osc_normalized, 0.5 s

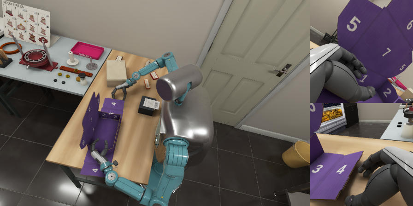R 457 -284 21, 0 72 -69, 100 0 0, 55, tips 15 12 124, 21 82 125, 4 82 125. L 478 108 82, 2 -100 -7, -99 -1 -14, 31, tips 16 -24 124, 21 -69 125, 4 -70 125. Base. Camera 283 551 1070, -8 -63 -77, -98 -8 16

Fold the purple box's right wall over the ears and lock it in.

[0.011, 0.331, 0.005, 0.000, 0.000, 0.000, -0.15, 0.000, 0.000, 0.000, 0.000, 0.000, 0.000, 0.000, 0.000, 0.000, 0.000, 0.000, 0.000, 0.000, 0.000, 0.000, 0.32, 0.000, 0.000, 0.000, 0.000, 0.000, 0.000, 0.001, 0.009, 0.000, 0.000, 0.000, 0.000]
